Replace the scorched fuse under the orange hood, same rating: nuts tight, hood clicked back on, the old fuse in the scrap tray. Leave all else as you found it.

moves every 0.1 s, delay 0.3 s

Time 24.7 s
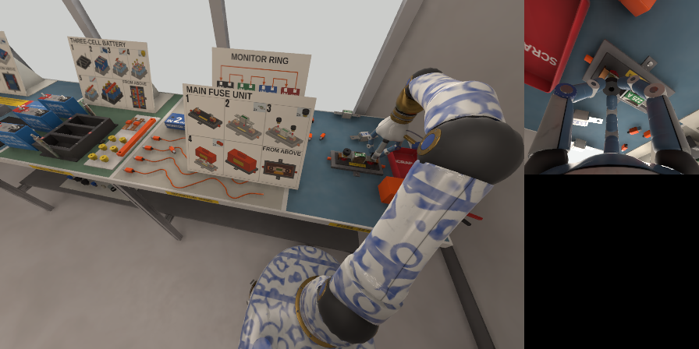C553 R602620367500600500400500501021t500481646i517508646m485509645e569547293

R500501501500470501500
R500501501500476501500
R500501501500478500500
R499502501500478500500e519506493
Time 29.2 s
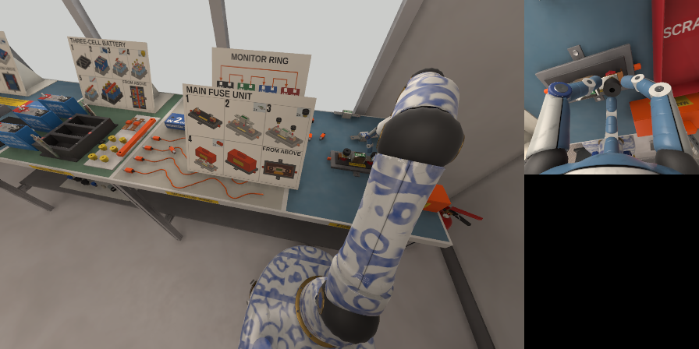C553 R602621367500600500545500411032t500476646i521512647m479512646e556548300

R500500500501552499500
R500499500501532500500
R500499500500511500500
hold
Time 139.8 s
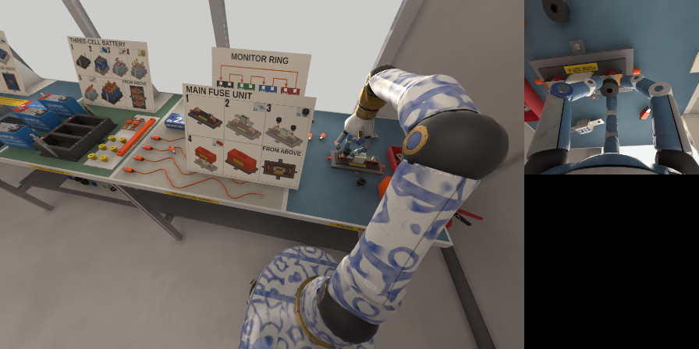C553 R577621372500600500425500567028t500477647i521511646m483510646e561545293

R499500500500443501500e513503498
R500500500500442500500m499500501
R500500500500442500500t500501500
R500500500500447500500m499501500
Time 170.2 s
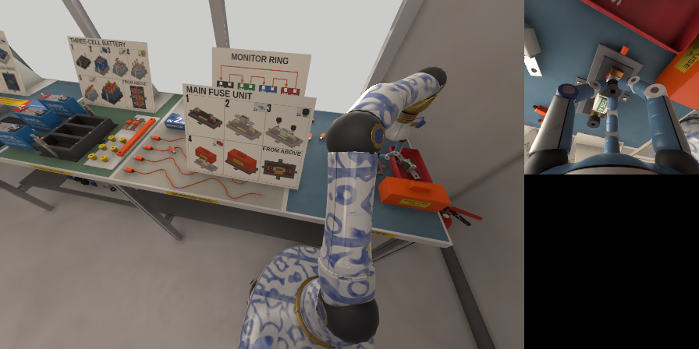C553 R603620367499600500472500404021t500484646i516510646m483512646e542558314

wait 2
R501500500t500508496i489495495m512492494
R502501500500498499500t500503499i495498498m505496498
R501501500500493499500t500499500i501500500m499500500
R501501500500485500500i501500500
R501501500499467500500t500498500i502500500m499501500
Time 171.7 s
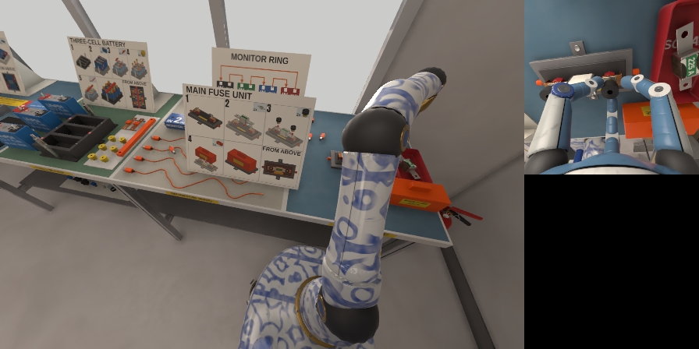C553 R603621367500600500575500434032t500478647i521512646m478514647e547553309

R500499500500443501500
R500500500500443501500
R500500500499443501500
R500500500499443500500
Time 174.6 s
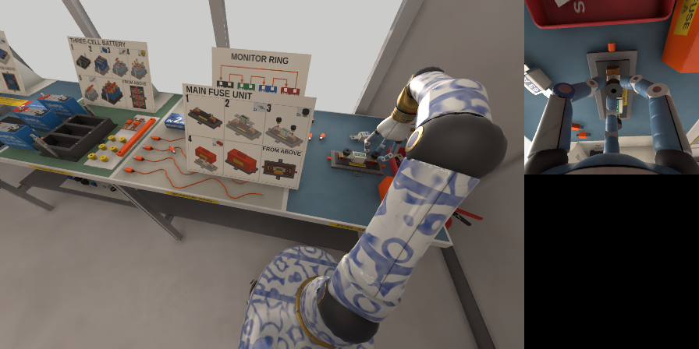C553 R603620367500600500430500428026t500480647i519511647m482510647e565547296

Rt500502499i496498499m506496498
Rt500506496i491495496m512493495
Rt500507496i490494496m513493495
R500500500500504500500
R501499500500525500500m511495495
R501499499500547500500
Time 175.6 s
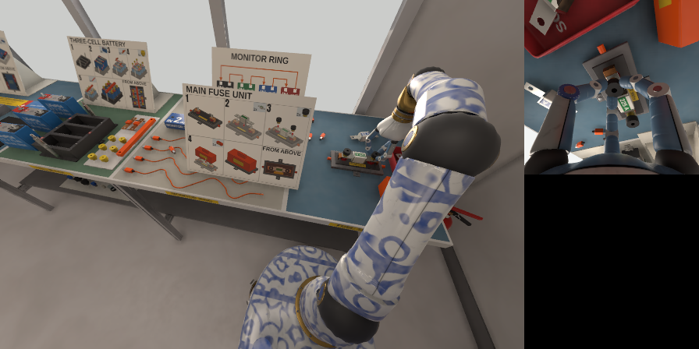C553 R603620367500600500405500468021t500485646i520510646m484510647e564547296

R499499500500558500500i484495493
R499499501500559500500
R499499502501559499500t500511495
R499499502501559499500e489502507
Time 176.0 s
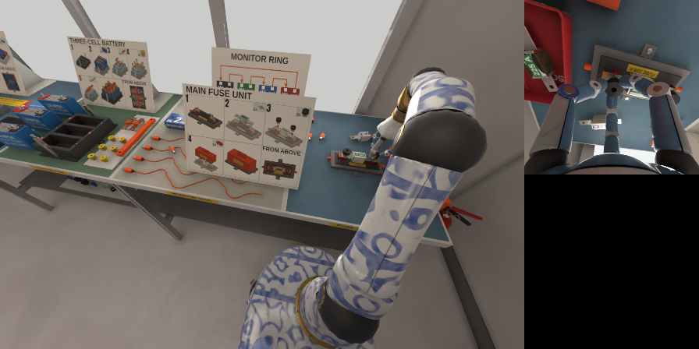C553 R603620367500600500416500554021t500484646i520509646m485509646e561547298

R499499502501559500500i484497493m511493494
R499499503501559500500
R500499503501559499500
R500499503501559499500i485498495
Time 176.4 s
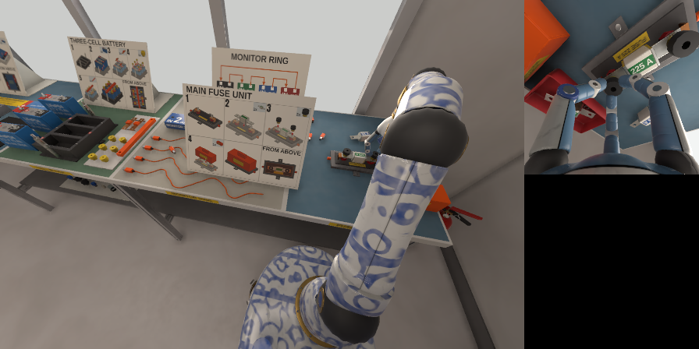C553 R603620367500600500489500599021t500483647i520508646m485508646e557548300

R500499503501558500500
R501499503501559500500i488497495m513496494
R501499503501559499500e489506510
R502499503501559499500
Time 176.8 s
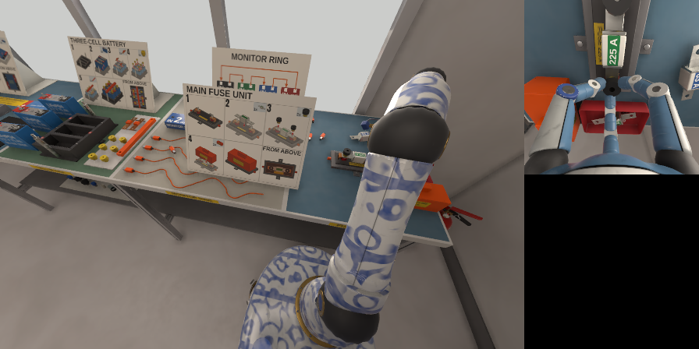C553 R603620367500600500571500571021t500482647i518509646m484506647e554549303

R502499503501558499500t500514493i491495495m515497493
R502499502500559499500
R503499502500559499500
R503499502501559498500
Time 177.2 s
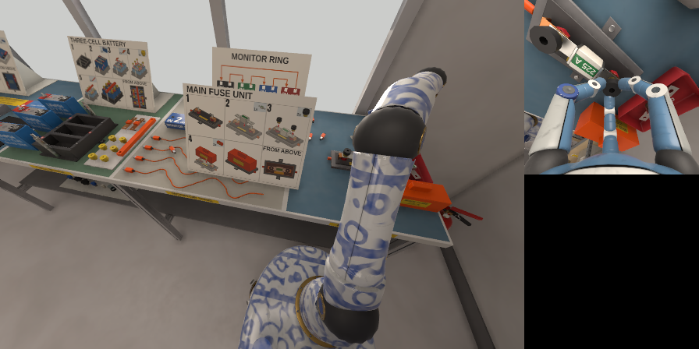C553 R602620367499600500599501489021t500482647i516510645m482506647e550551306

R503499501501559498500i492493495m517496492
R503498501501559499500
R504498500500559499500i491491495e491510512
R503498500500555499500e491511512
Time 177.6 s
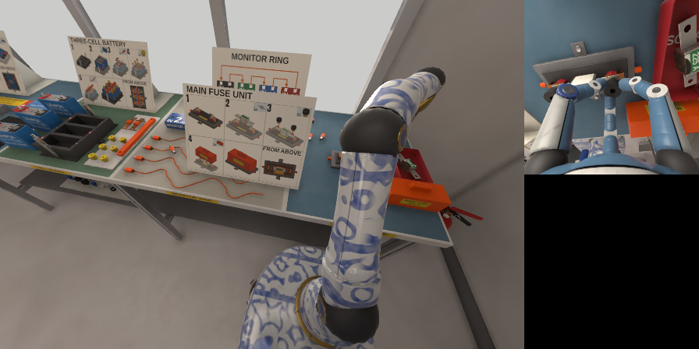C553 R602620367500600500554500416021t500484646i517511646m482507647e546554309

R503498499500534499500
R503498499
hold
Rt500511495m515492493
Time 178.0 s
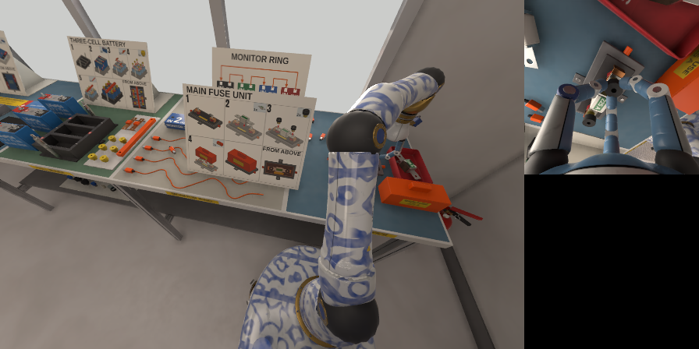C553 R602621367500600500476500403021t500485646i518511646m484510647e542558313

R500500500500500500500
hold
hold
Ri488492494m513492493
R500500500500500500500
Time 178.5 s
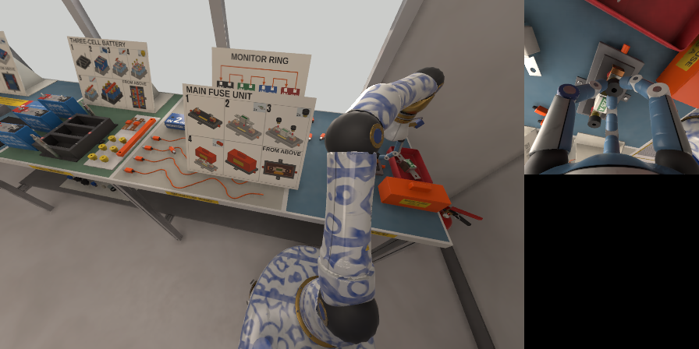C553 R602621368500600500471500404021t500485646i519510646m485510647e541558314

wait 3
Rt500510495m512492493
R502499499500499500500t500505498i494496497m506496497
R503498499500497500500t500499500i500500501m500500501
R503498499500493499500i501501500m499501500
R502499499500485500500t500499500i502501500
R501500499500467500500t500498500i503501500m500501499
R501499499500451500500t500497500i504501500m499502499
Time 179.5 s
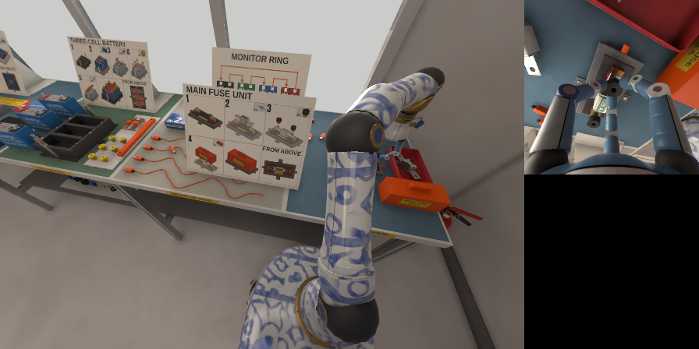C553 R602621367500600500473500404022t500484646i519511646m483510647e541558314

R501499499500443500500t500494500i503502500m498504499
R501500500500442501500t500494500i501501500
R499500500499442501500i499500500m499503499
R499500500499442500500i498499500m500500499e507495494
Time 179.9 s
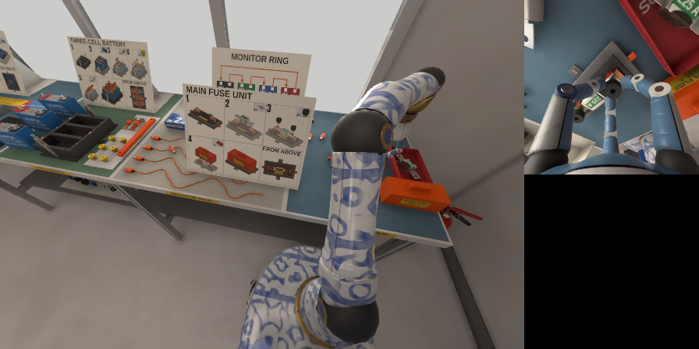C553 R602620367500600500519500402028t500481647i522512647m479510648e543556311

R500499500500442500500m500499500
R500500500500443501500
R501500500500443501500
R500500500499443501500
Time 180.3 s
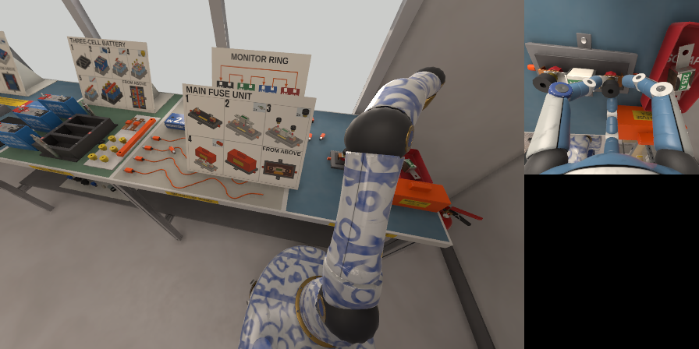C553 R603620367500600500588500452034t500476647i522513646m479514646e547553308

R499499500499442500500
R500500500500442500500
R500500500500443501500e506498496
R500500500499443501500
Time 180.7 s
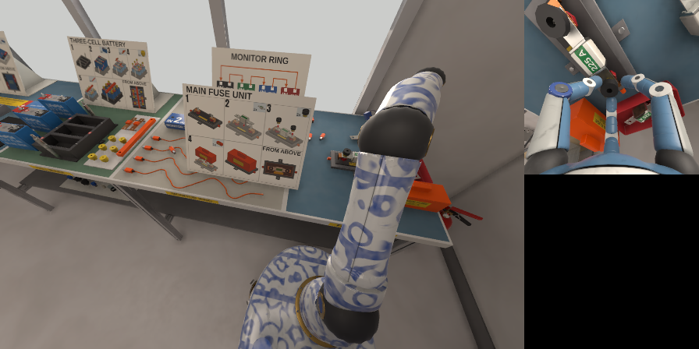C553 R603620367500600500593500536033t500476647i521512646m478512647e552550304

R500500500499443500500
R500500500499442500500
R500500500499443501500
R500500500500443501500
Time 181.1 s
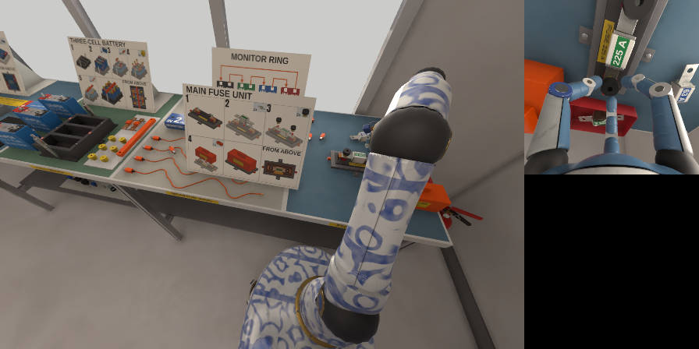C553 R602620367500600500533500594033t500475647i521512646m478512647e555549302

R500499500500443501500
R500499500500443500500
R500500500500443500500
R500500500499443500500
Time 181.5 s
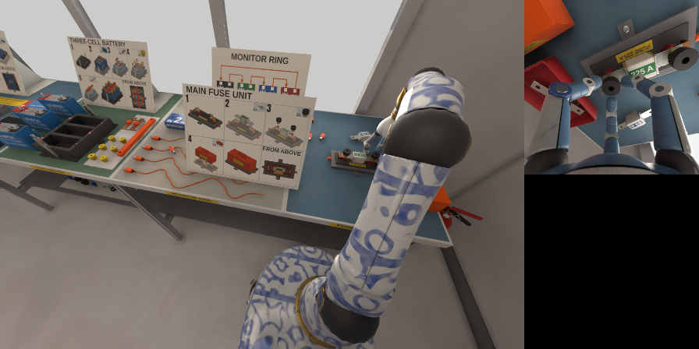C553 R603620367500600500448500585033t500475647i521512646m478512647e559548299

R500500500499442500500
R500500500500442501500e505499497
R500500500500442501500
R500500500500446500500
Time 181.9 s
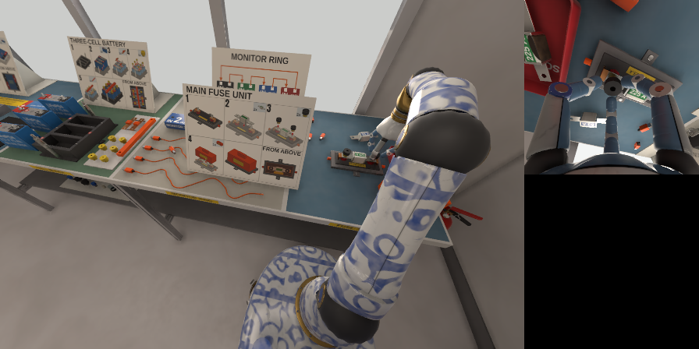C553 R602620367500600500401500516033t500475647i521512646m478512647e562547297

R500500500500467500500
R500499500500489500500
R500500500
hold
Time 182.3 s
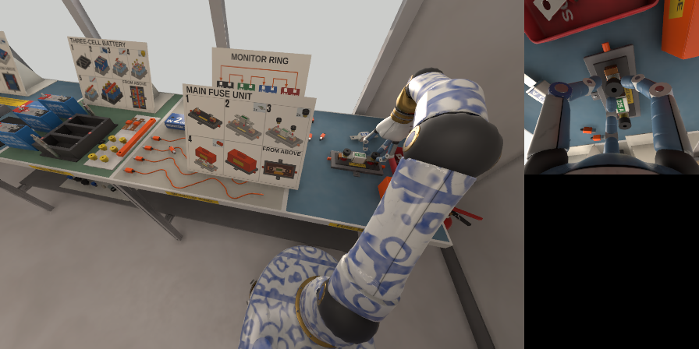C553 R603620367500600500423500436034t500475647i521512647m478512647e565547296

Rt500503500i498499500m503499500
Rt500505500i496498500m505498500
Rt500505500i496498500
Rt500505500i500500499m505497500
Rt500505500i501500500m502499500
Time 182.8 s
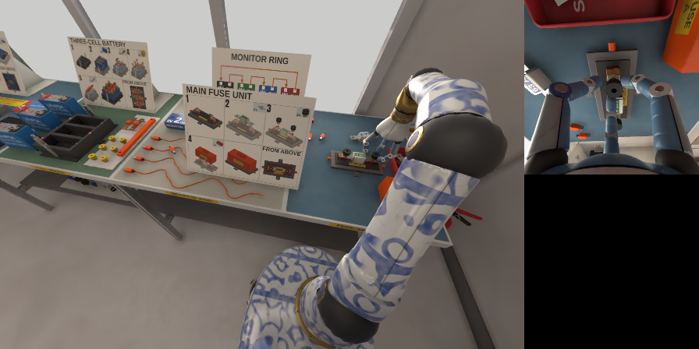C553 R603620367500600500430500429033t500476647i521512647m479512647e565547296

Rt500505500m500500499
Rt500505500m500500499
Rt500502499i496498499m505497498
Rt500505497i492495496m510494496
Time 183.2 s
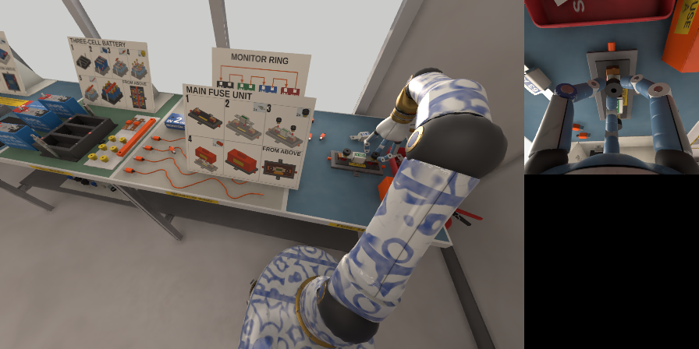C553 R602620367500600500430500429025t500482647i521512647m483510647e565547296

Rt500507496i489494495m512493495
R500499499500504500500
R500499499500525500500m510495496
R500499500500547500500
R500499500500556500500t500508496i489496495m511494495
R500499499500558499500t500509495i487495494m511493494
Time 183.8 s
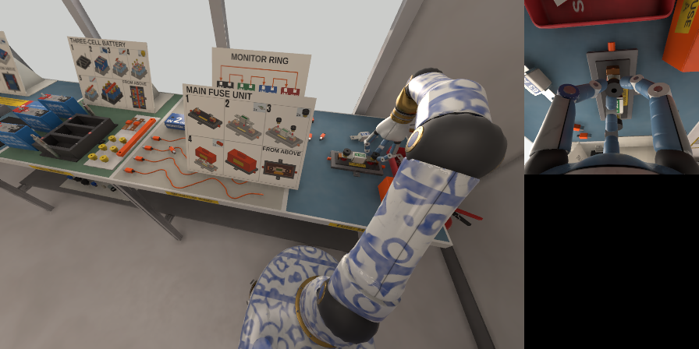C553 R602620367500600500428500430022t500484646i520511646m484509646e565547296

R499499500501559499500t500511495i485495494m512492494
R499499500501558499500
R499499500500559500500i485496494
R499499501500559500500
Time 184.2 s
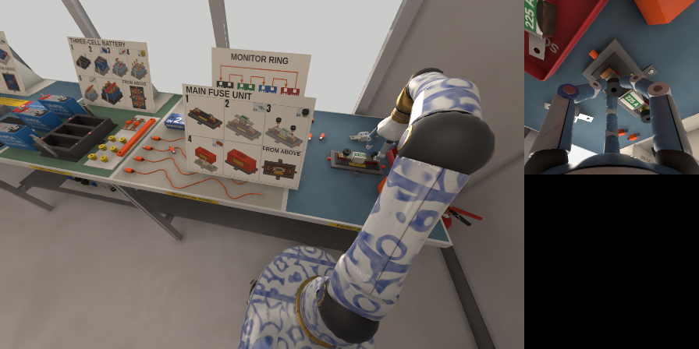C553 R603621367500600500400500502021t500484646i520510646m485509646e563548297

R499499501501559500500e489502507
R498499502501558500500
R498499502501559499500
R499499502501559499500
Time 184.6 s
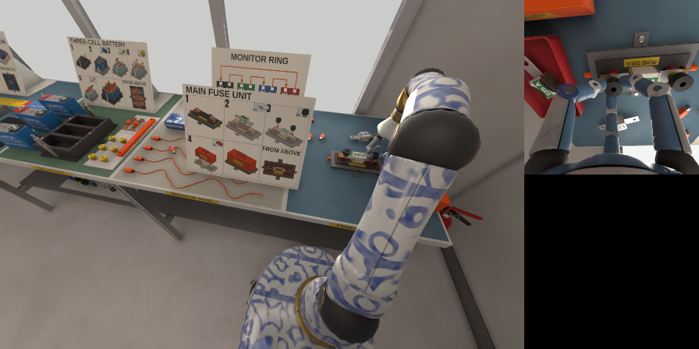C553 R603621367500600500439500579021t500484647i520509646m486508646e559548299

R499499503501559500500t500512494i486498495m511494494
R499499503501559500500
R500499503501558499500i488497495
R500499503501558499500
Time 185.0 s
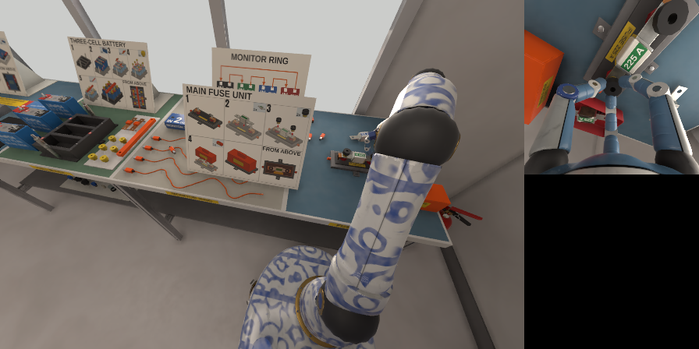C553 R603621367500600500523500597021t500483647i519509646m485507646e555548301

R501499503501559499500i491496496m514496494
R501499503501558499500e490507510
R501499503501558499500
R502499503501559499500t500513494i492494496m515496493
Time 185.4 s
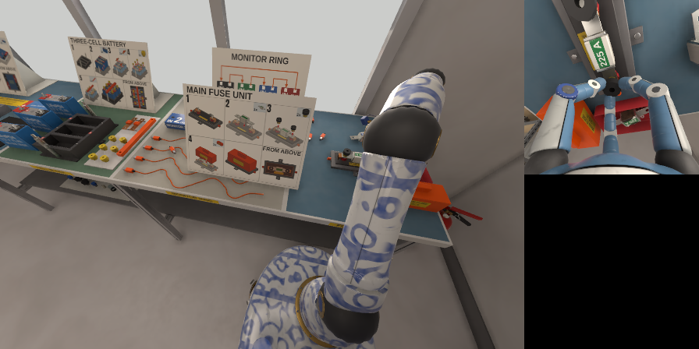C553 R602621367500600500590500543021t500482647i517510646m483506647e552550304

R502499502501559499500
R503499502501558499500
R503499502501559499500
R503498501501559499500i492492496
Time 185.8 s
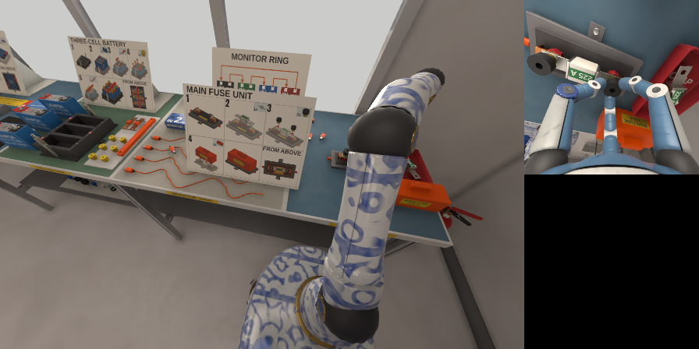C553 R602621367500600500590500457021t500483647i517511646m483507647e548552308

R503498501500559499500e490511512
R503498500500555499500
R503499500500534499500
Ri490491494m514492492
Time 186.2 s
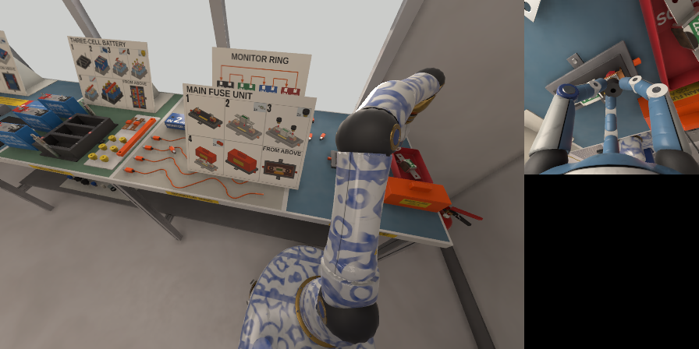C553 R602621367499600500524500403021t500484646i518511646m483508647e544555311

R502498499500502499500
hold
hold
R500500500500500500500
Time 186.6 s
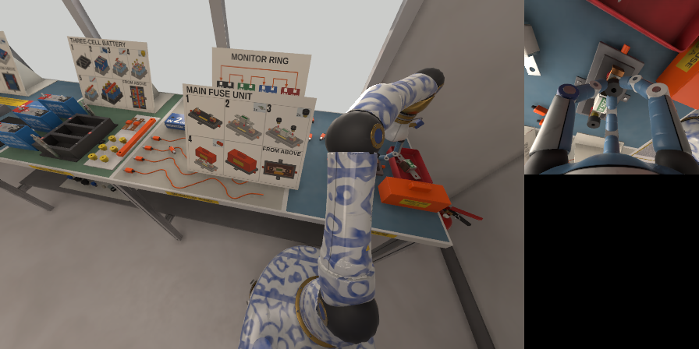C553 R602621367500600500472500404021t500485646i519510647m484510647e541558314

hold
Ri489492494m512491493
R501499499
R500500500500500500500
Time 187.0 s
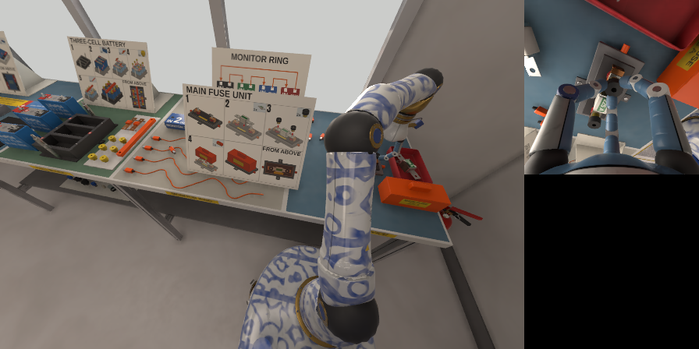C553 R602621367500600500470500404021t500484646i520510646m485509646e541558314

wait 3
Ri489493495m511492494
R502499499500499500500t500505498i494497498m505496498
R503498499500497500500t500499500i500500501m500500501
R503498499500492500500i501500500m499500500
R502499499500485500500t500498500i502500500m499501499
R501499499500468500500i503501499
R501499499500451500500t500497500i504502500m500502499
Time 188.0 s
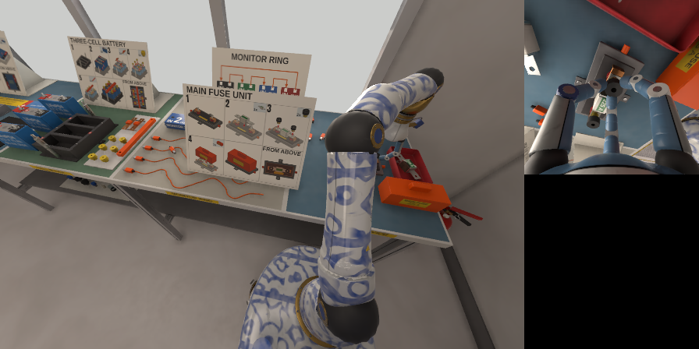C553 R602621367500600500474500403023t500483647i520511647m483510648e541558314

R501500500499444501500t500497500i503501500m499503499
R500500500499442501500t500497499i501500500m499502499
R500500500500442500500i498499500
R500500500500442500500t500499500e506494493
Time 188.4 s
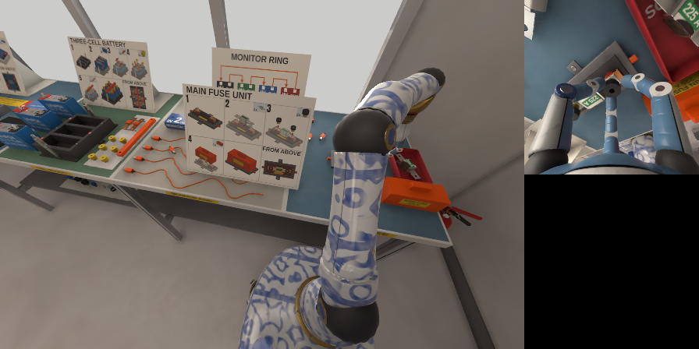C553 R602621367500600500529500404029t500480647i523512646m480511647e543555311

R500500500500443501500t500498500
R499500501499442501500i499500500
R500499500499442500500t500498500
R500500500500442501500i500501500
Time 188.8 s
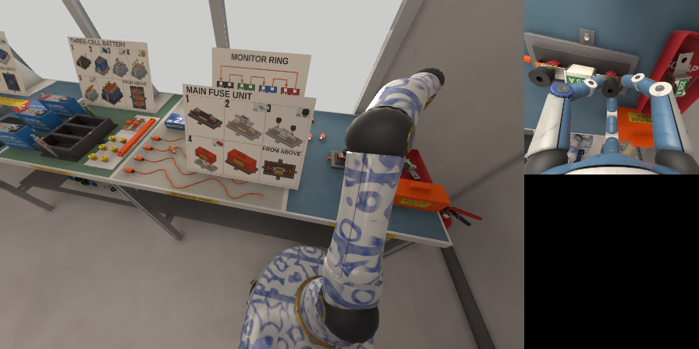C553 R603621367500600500592500461031t500478646i522511646m480513646e547552308

R500500500500443501500
R500500500500443500500
R499500500499443500500
R500499500499443501500e506499497
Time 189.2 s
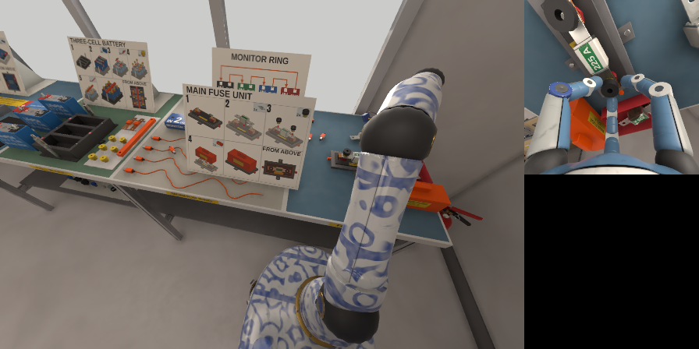C553 R602621367500600500589500546032t500476646i521512646m480513646e551550304

R501500500499443501500
R500500500499443501500
R500500500500443500500
R500500500500443500500
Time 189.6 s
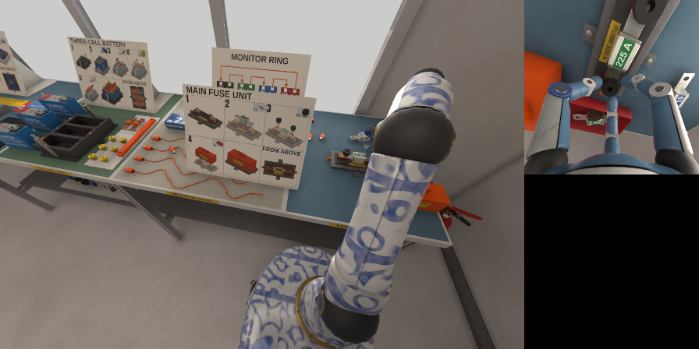C553 R602621367500600500522500598033t500476646i521512647m480513646e555549302

R500500500499442501500
R500500500499442501500
R500500500500443500500
R500499500500443500500
